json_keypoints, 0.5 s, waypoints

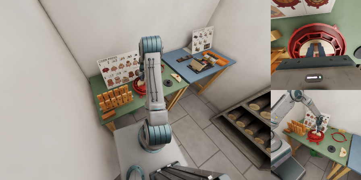R 587 -148 85, -3 0 -100, 14 -99 0, 15. Base. Camera -6 126 764, 57 -19 -80, -32 -95 0
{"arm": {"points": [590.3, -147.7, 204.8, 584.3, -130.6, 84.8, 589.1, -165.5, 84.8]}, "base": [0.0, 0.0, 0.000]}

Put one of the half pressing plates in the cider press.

{"arm": {"points": [589.8, -147.6, 203.6, 582.7, -122.1, 83.7, 589.8, -173.7, 83.6]}}
